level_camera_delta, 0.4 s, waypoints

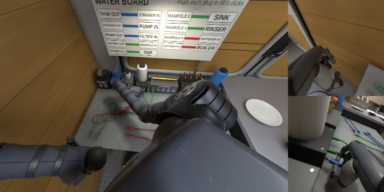R -39 667 517, 22 93 29, 97 -17 -19, 3, tips 19 34 106, 18 58 108, 7 45 63, -10 43 56, -22 42 51. L -311 540 11, -37 87 33, 65 -1 76, 14, tips 18 -26 106, 17 -67 107, 6 -44 75, -10 -40 66, -21 -39 60. Base. Head -49 54. Camera 702, 0 81 58, 100 0 0

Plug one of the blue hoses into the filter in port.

R494500502499494501497t501512495i503488494m500499501r500499500l501499501 L500500501500500500500t500500500i500500500m500500500r500500500l500500500 B500500500
